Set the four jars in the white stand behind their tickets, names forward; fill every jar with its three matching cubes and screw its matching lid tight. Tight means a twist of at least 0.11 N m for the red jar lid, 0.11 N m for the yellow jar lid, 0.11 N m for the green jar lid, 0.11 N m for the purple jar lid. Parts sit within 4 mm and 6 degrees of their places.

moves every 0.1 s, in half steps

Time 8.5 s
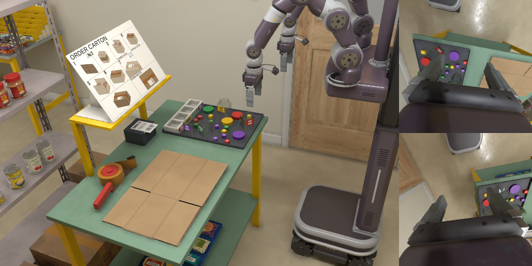C534 R591702688499600500456499410094e634590690 L545707619501600500456500410094e587594613

R502498500 L502498500
R504492500 L502492500
R504480500e500482500 L502478502e500482500
R502464502e498466500 L504462502e500464500
R502456502e498458500 L504456500e498458500
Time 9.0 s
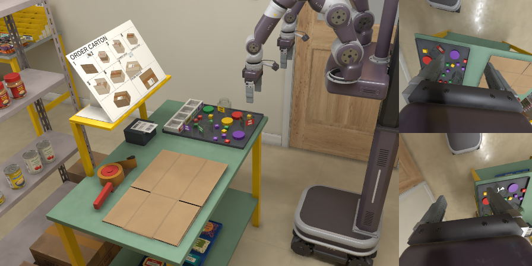C534 R591696688499600500457500410094e634586690 L545701619501600500456500410094e588590613

R504460500e498460500 L504462500e496462500
R502472500e496470500 L502472500e496472500
hold
hold
hold
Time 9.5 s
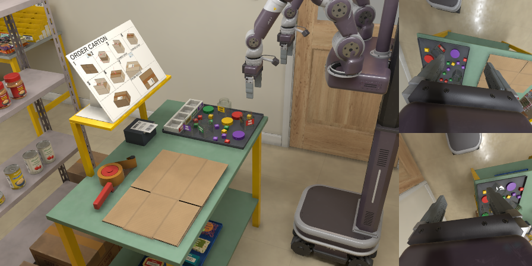C534 R591692688499600500456500410094e634580690 L545697619501600500456500410094e587584613

hold
hold
B500500501
B501501505
B504502513
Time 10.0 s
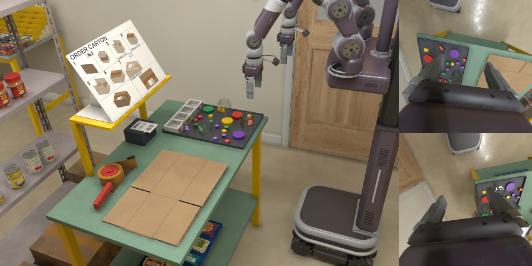C534 R591691688499600500457499410094e633580690 L546696618501600500457500410094e587584612

B506503521
B508504529
B510506537
L502498500 B512507544
B513508550
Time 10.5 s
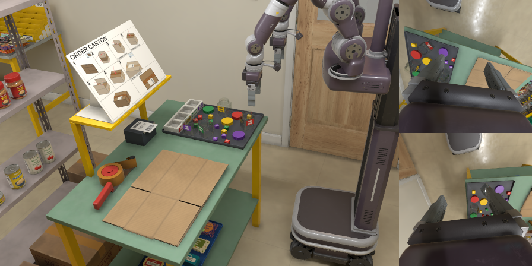C534 R579692676499600500470499405094e622580685 L544696600501600500470500405094e586584602

B515509557
B516510563
B518511568
B519512572
B520512575
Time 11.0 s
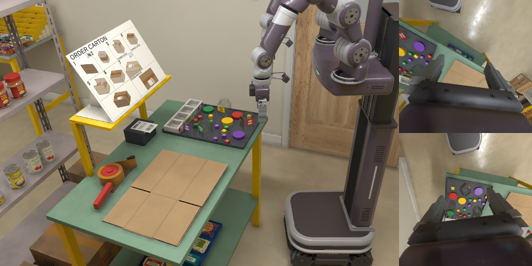C534 R562692651500600500495500400094e603580671 L548696569501600500495500400094e588584582

B520512578
B521513580
B521514582
B521514581
B521513581
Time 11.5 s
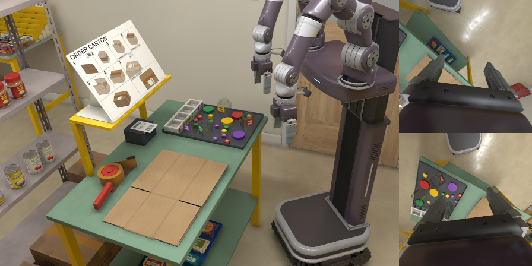C534 R552692619500600499523500403094e584580647 L561696536501600501523500403094e597584558

B521513580
B521513578
B520512574
B518511571
B517511566
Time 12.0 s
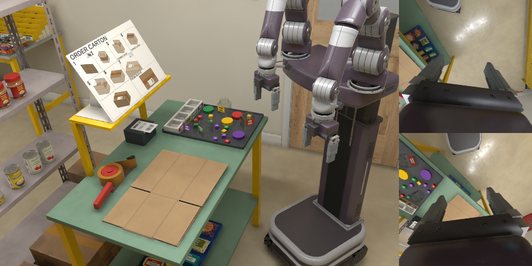C534 R552692581500600500553500415094e574580621 L586696505501600501552500415094e612584539

R504498505 B516510561
B515509556
B513507550
B511506542
B509505535
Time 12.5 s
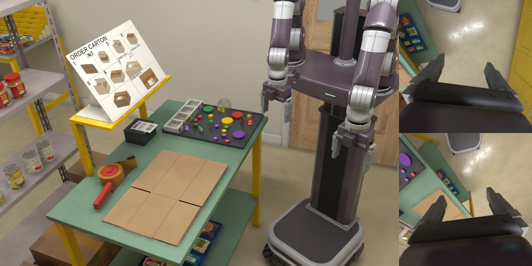C534 R558692559500600499568500427094e572580601 L606696491500600501568500426094e625584529

B508504527
B506503520
B503502512
hold
hold
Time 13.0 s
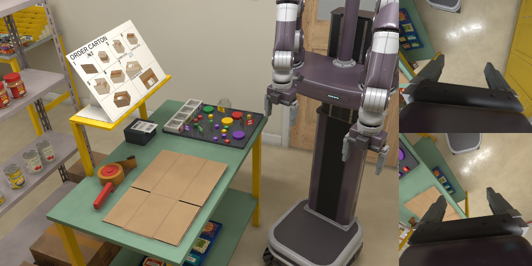C534 R560692553500600499572500430094e572580595 L611696488500600501571500430094e630584526

hold
hold
hold
R485510516508496497478
R468522533517492494500
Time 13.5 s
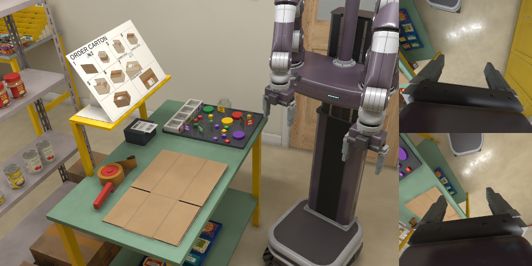C534 R558693556502600504573501432076e570580594 L611696488500600501571500430094e630584526

R452532550522488490500
R443540564522486485500
R442546575517484483500
R444550580508484486500
R449550583497484492500
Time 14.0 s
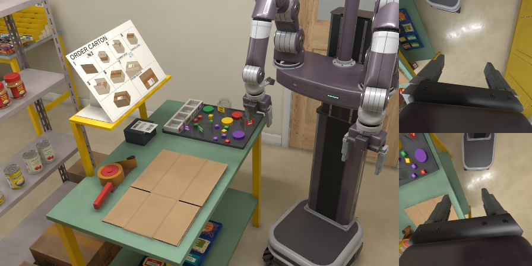C534 R542706574513597518582499443072e555588590 L611696488500600501571500430094e630584526

R455548585489484498500
R460548587484488504500
R465548590482492509500
R476544590484508514500
R486542595487528517500
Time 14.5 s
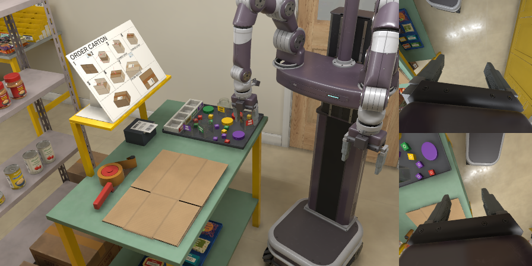C534 R533719598507600504583496445072e540594601 L611696488500600501571500430094e630584526

R491540597490538519500
R496538598492538518500
R506536596493530515500
R510536601494524513500
R512532596485524516500
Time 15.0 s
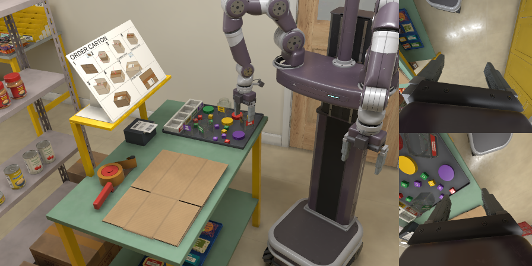C534 R533729623495600496565500424072e527604623 L611696488500600501571500430094e630584526

R516530590474526522500
R517526586472526529500
R513522582475528535500
R510520579480528537500
R509518578485528540500
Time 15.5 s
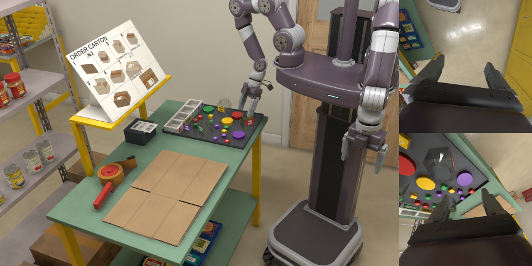C534 R536738649462590478544496410072e538621677 L611696489500600501571500430094e630584526

R509514565492524535500
R507510547496518525500
R503506526499510513500
R500500511
R499498503
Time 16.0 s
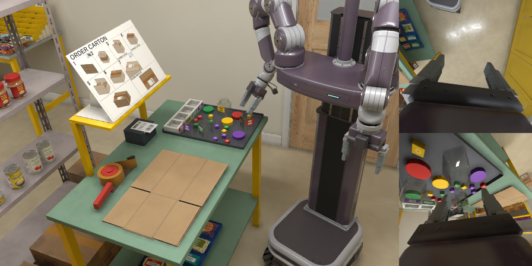C534 R538740658446582480534500406072e561630695 L611696489500600501571500430094e630584526

hold
hold
hold
hold
R506512511500498500500
R510524520502496499500
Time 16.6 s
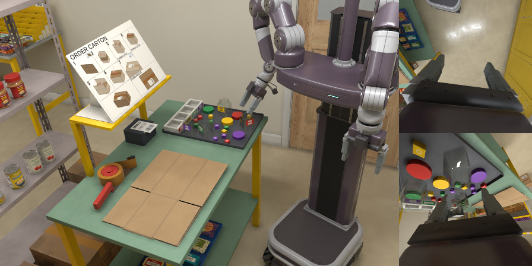C534 R538741659446582480535500406072e562630695 L611696489500600501571500430094e630584526

R507538514502496499500
R502546506500498500500
R500542500
R502530499500500500460
R502516499502500499460
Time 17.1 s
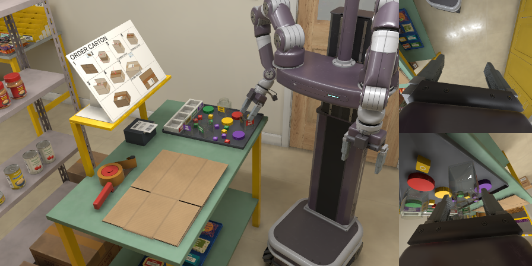C534 R539752661446582479537500407058e563641698 L611696489500600501571500430094e630584526

R502504499502502499460
R502504499500500500490
R500500500499500498490
R498484501501500497490
R494462500504500499500
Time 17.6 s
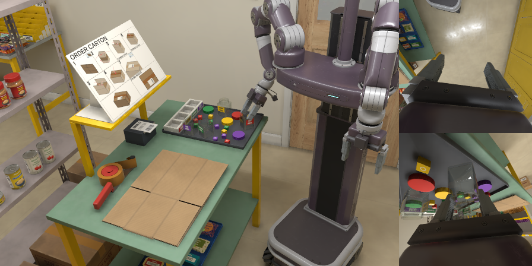C534 R539751661447582479536500407057e563639697 L611696489500600501571500430094e630584526

R475452503511496502500
R452454507518494504500
R429456509525492506500
R415460512533490507500
R407460515538490505500
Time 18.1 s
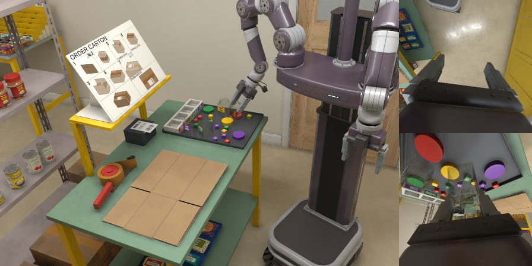C534 R526739663446584490541516410057e544624683 L611696489500600501571500430094e630584526

R408458517539490503500
R410458516542490499500
R410458516541490496500
R409456514535488496500
R408456511523486498500
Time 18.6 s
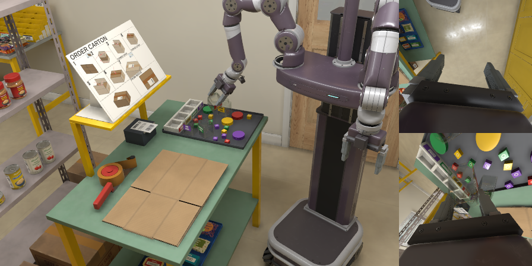C534 R498727667446583517551548429057e530611657 L611696488501600501571500430094e630584526

R406458505502480499500
R408460500482474498500
R416470499472472500500
R428488501468472499500
R434516499467474497500
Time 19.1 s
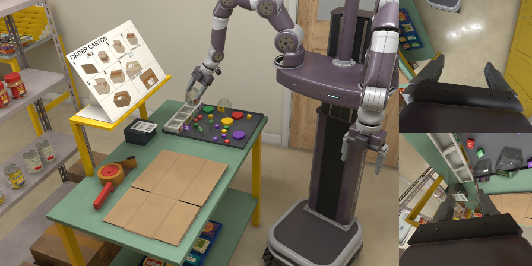C534 R475719667445584497565541436057e525606661 L611696488500600501571500430094e630584526

R437542498467474493500
R437556498469472486500
R440562499472472481500
R447558500475476479500
R456552501480478480500
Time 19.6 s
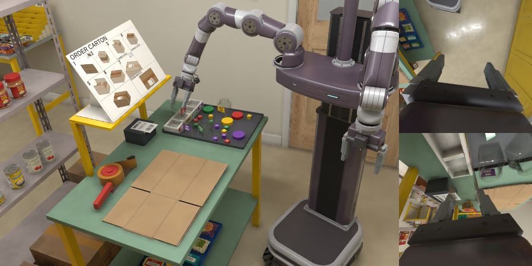C534 R456731666461584461584514448057e513630670 L611696489501600501571500430094e630584526

R469538503486484484500
R482526504490490491500
R495514504494496496500
hold
hold
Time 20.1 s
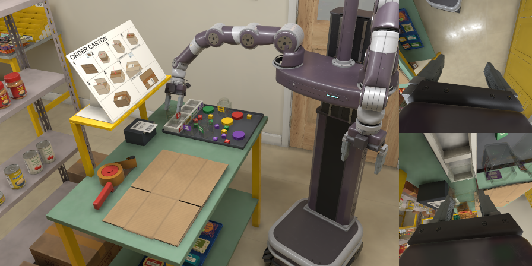C534 R448739666475582449590500457057e511650671 L611696489501600501571500430094e630584526

hold
hold
hold
hold
R504496500
R506494500
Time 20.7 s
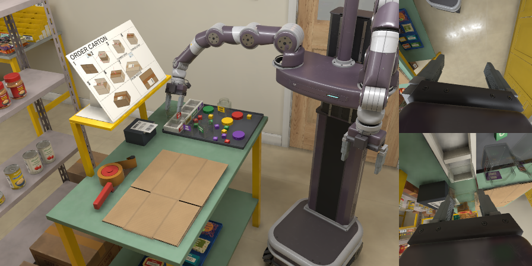C534 R449739667475582449590500457057e511649671 L611696489501600501571500430094e630584526

hold
hold
hold
R500504500487500505500
R496512501476500511500
R498516505477500513500
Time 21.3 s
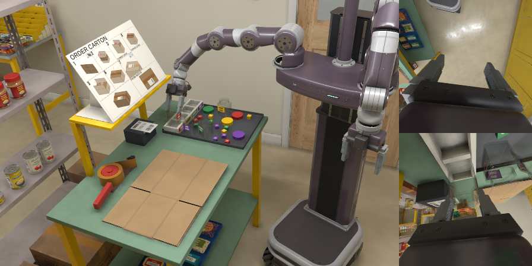C534 R448740667473577442590499457057e513656673 L611696488501600501571500430094e630584526

R504516505484500508500
R507512506491500505500
R507506508
R508506505
R504506500504500499500
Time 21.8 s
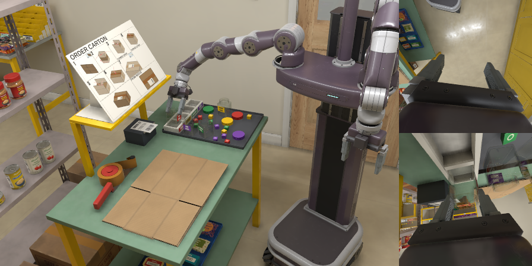C534 R449744669469570436590500457057e516667674 L611696489501600501571500430094e630584526

R500514494512500493500
R498520490523500487500
R498518490522498490500
R501514491515498494500
R502512495
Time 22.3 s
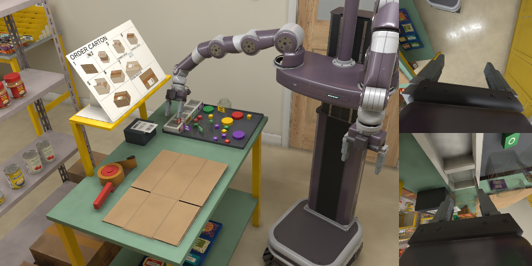C534 R448748666475581447590500457057e512662670 L611696488501600501571500430094e630584526

hold
hold
hold
R503510497502500499511
hold
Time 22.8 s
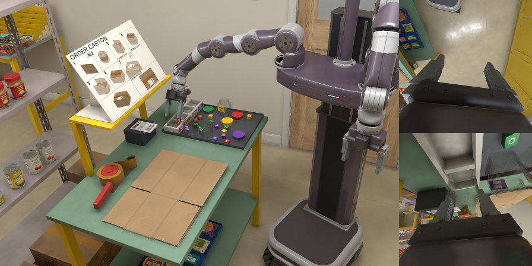C534 R448748666475582448590500457057e512663670 L611696488500600501571500430094e630584526

hold
hold
hold
hold
R503494503
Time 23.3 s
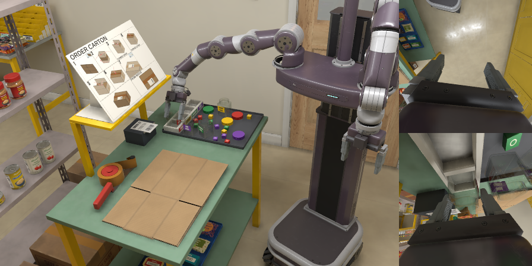C534 R448749666476582448590500457068e512663669 L611696489501600501571500430094e630584526

R509478512
R513460523501502504500
R516450531
R516448531501504504504
R514462520503514501500
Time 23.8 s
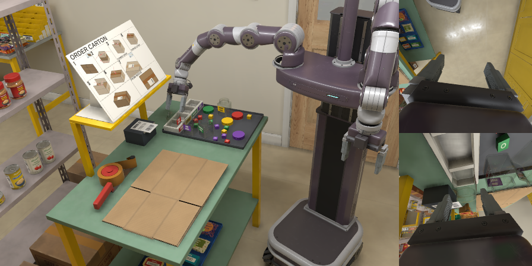C534 R450741671473582449590502456068e513650674 L611696489501600501571500430094e630584526

R510480505506526498500
R509492497508542497500
R512494491506556500500
R514496491506562500500
R514498493506564498500
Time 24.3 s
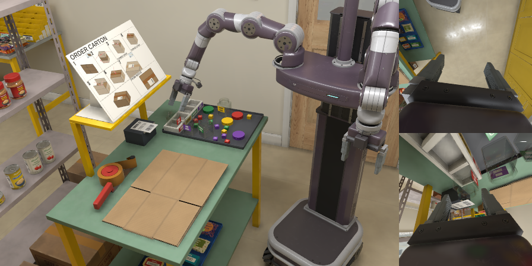C534 R452738672457584467567505426072e513632670 L611696489501600501571500430094e630584526

R514498493504562500500
R516498492503562501500
R517498494503562503500
R517498494504562505500e504488447
R521498492498560501500
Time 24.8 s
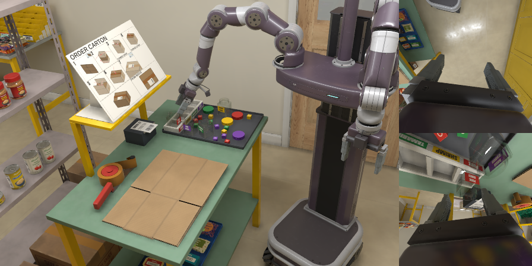C534 R456738670445584499514508401072e513626658 L611696489501600501571500430094e630584526

R523498492492560495500
R532502482488542473500
R543506467482520447500
R546502464478520440500
R544498469479534444500
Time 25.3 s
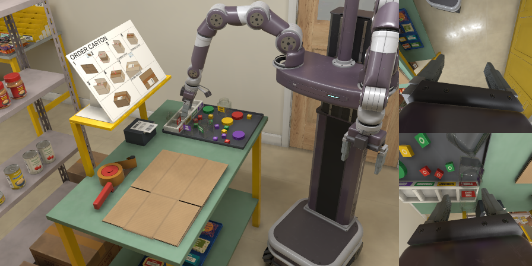C534 R467739662478597506474500403072e512623650 L611696489501600501571500430094e630584526

R533498479485540459500
R519498489491536476500
R509498495498522488500
hold
hold
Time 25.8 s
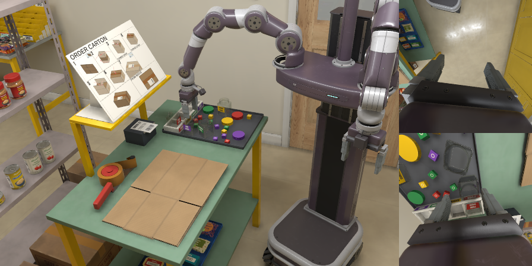C534 R472740658500600500451500413072e509625649 L611696489501600501571500430094e630584526

hold
hold
hold
R492514496498504501500
R485530493498506501500
R489542493
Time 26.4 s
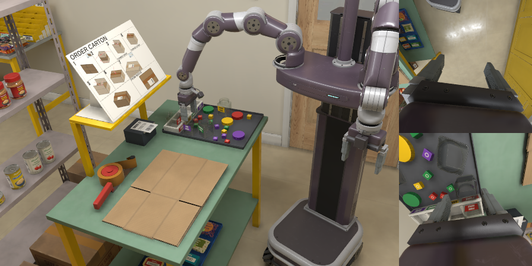C534 R469744657500600500449500414072e508629649 L611696489501600501571500430094e630584526

R497546497
R502542499
R504530500501500502460
R503514501501500502460
R504504500500500500460
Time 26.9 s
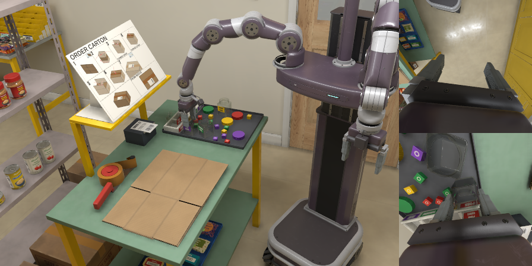C534 R469752657500600500449500414057e507638649 L611696489500600501571500430094e630584526

R503504501500500500490
R504502500500500500490
R503484501500500500490
R504464505500496500500
R505448524500480500500
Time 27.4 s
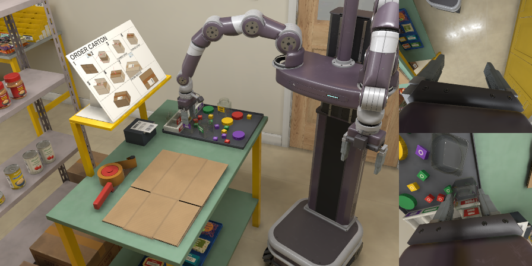C534 R469749658500600500450500414057e507634649 L611696489501600501571500430094e630584526

R507444547500462500500
R505456571500444500500
R507472587500430500500
R506488596500424500500
R506496598500422500500
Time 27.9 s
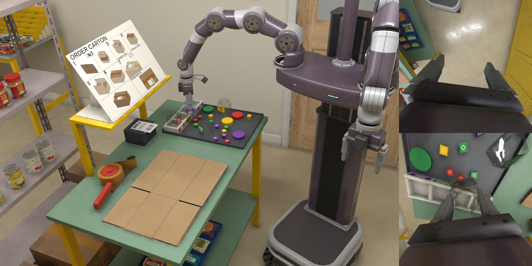C534 R470740677500600499503499400057e511629661 L611696489500600501571500430094e630584526

R508498597500424500500
R508498597500424500500
R509498599501422502500
R508498597501424502500
R507498587503432501500
